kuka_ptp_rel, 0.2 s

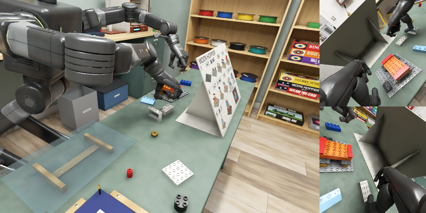R joints 99 34 -99 111 50 -68 76, 532 -61 817, 1 -1 -100, 98 20 0, 24, tips 17 19 106, 16 74 108, 6 43 74, -10 40 66, -22 39 59. L joints 115 50 -112 95 102 -43 -6, 578 199 865, 0 0 -100, -69 72 0, 24, tips 17 -20 106, 17 -75 107, 7 -43 74, -10 -40 66, -21 -39 59. Torso joints 188. Base. Camera 492 -760 1173, 1 87 -49, 100 3 8

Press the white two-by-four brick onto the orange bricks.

R: PTP_REL {A1 -0.27, A2 0.07, A3 -0.14, A4 -0.04, A5 -0.24, A6 0.21, A7 0.07}
R: GRIP(24.4)
L: PTP_REL {A1 -7.27, A2 -2.80, A3 7.80, A4 -16.39, A5 11.12, A6 -8.67, A7 -24.36}
L: GRIP(24.9)
SET_torso({t1 1.6})
